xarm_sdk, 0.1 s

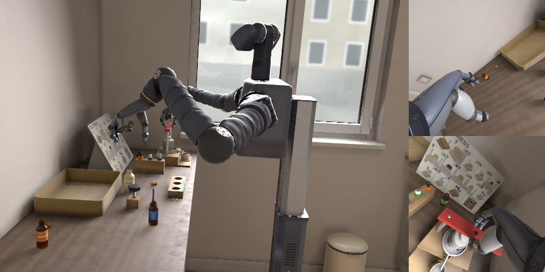R 475 -744 213, 0 -1 -100, 100 3 0, 24, tips 15 27 124, 23 66 125, 6 66 125, -10 42 56, -22 41 51. L 469 290 375, 0 0 -100, -100 0 0, 73, tips 15 -3 125, 24 -91 126, 7 -91 125, -10 -40 66, -22 -39 60. Base. Camera 197 1540 682, 3 -97 -22, -100 -4 6
right.set_servo_cartesian([474.9, -743.8, 213.3, 179.8, 0.7, 91.8])
right.set_gripper_position(216)
right.move_thumb(15.0, 26.7, 124.0)
right.move_index(23.5, 66.0, 125.2)
right.move_middle(5.5, 66.2, 124.8)
right.move_ring(-10.3, 41.8, 56.2)
right.move_little(-21.6, 41.0, 51.3)
left.set_servo_cartesian([469.3, 290.3, 375.1, 179.7, -0.1, -89.9])
left.set_gripper_position(645)
left.move_thumb(15.0, -2.8, 124.7)
left.move_index(24.0, -90.6, 125.6)
left.move_middle(6.6, -90.7, 125.3)
left.move_ring(-9.8, -40.1, 66.0)
left.move_little(-21.5, -38.8, 59.5)
base.move(0.0, 0.0, 0.0)

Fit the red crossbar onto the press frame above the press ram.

right.set_servo_cartesian([474.4, -743.4, 202.3, 179.8, 0.8, 91.8])
right.set_gripper_position(87)
right.move_thumb(17.6, 50.4, 115.9)
right.move_index(22.0, 53.5, 121.2)
right.move_middle(5.2, 55.0, 120.6)
right.move_ring(-10.0, 41.7, 56.2)
right.move_little(-21.0, 40.7, 51.7)
left.set_servo_cartesian([469.1, 290.8, 375.0, 179.7, -0.2, -89.9])
left.set_gripper_position(650)
left.move_thumb(15.1, -2.2, 124.7)
left.move_index(24.0, -90.8, 125.6)
left.move_middle(6.6, -90.8, 125.3)
left.move_ring(-9.9, -40.1, 65.7)
left.move_little(-21.3, -38.7, 59.5)
